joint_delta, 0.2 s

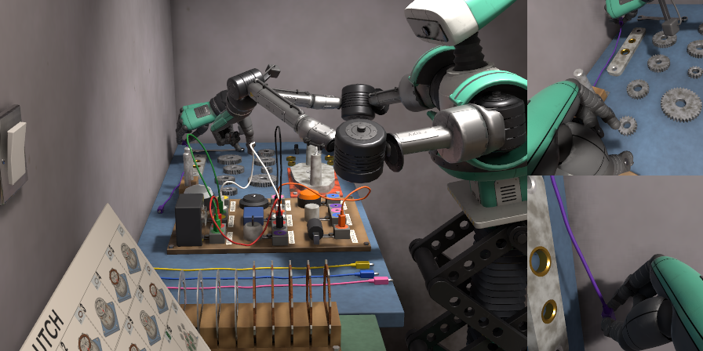R joints 72 46 -49 70 39 -46 -22, 753 -401 61, 43 -53 -73, 84 53 11, 1, tips 14 36 124, 16 58 125, 7 45 62, -10 43 56, -22 42 51. L joints 93 22 -68 77 91 -67 14, 575 -63 129, -26 -26 -93, -71 70 1, 16, tips 15 -24 125, 15 -68 125, 6 -43 74, -10 -40 66, -21 -39 60. Torso joints 190. Base. Camera 511 1677 591, 1 -96 -29, -100 -1 -2

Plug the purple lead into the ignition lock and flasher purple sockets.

R475550545595488513575499t502511497i501490497m500499501r500500500l500500500 L495502490503500513500500t500500500i500500500m500500500r500500500l500500500 B500500500
